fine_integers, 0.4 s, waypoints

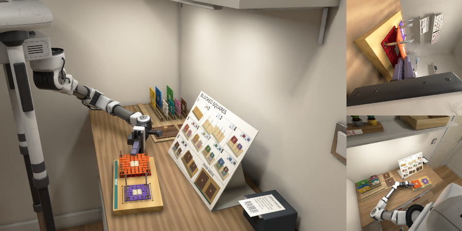R 449 -319 55, -62 -77 -16, -6 -15 99, 4. Base. Camera -34 -1385 702, 49 78 -38, 85 -53 0
44895,-31872,5507,16695,-5463,-5296,371,0,0,0

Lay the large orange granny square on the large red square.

44859,-31883,4969,16707,-5464,-5295,1,-65,-8,0
